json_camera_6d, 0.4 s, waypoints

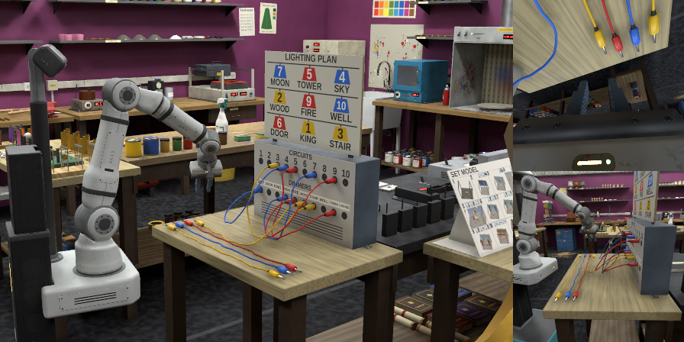R -197 64 2413, -15 74 66, -95 6 -29, 30. Base. Camera 1587, 0 -98 -22
{"arm": {"position": [-0.197, 0.064, 2.413], "rotation": [0.259, 0.673, -0.692, -0.953, 0.064, -0.295], "gripper": 0.030}, "base": [0.000, 0.000, 0.000]}

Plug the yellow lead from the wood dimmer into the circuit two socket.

{"arm": {"position": [-0.204, 0.179, 2.446], "rotation": [0.463, 0.647, -0.606, -0.843, 0.111, -0.527], "gripper": 0.030}, "base": [0.000, 0.000, 0.000]}
